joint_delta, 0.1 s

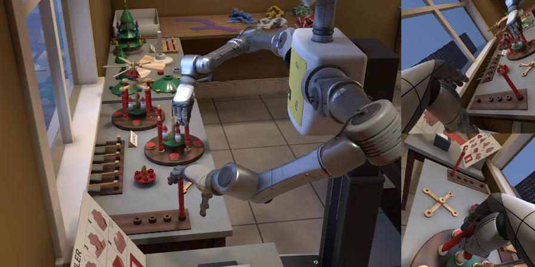R joints 22 76 -35 130 83 -51 -16, 487 -285 163, 0 1 -100, 42 91 1, 10, tips 16 38 134, 26 67 135, 7 61 135, -11 46 61. L joints -3 106 -35 129 31 15 40, 471 351 253, 27 -32 -91, -58 70 -42, 104, tips 9 10 133, 25 -112 135, 6 -113 135, -11 -113 131. Torso joints 776. Base. Camera 468 1440 1015, -2 -89 -47, -100 3 -2

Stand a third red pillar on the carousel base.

R499503500499503500497490t500508498i499496499m500496498r500500500 L499500501500501500499500 B500500500
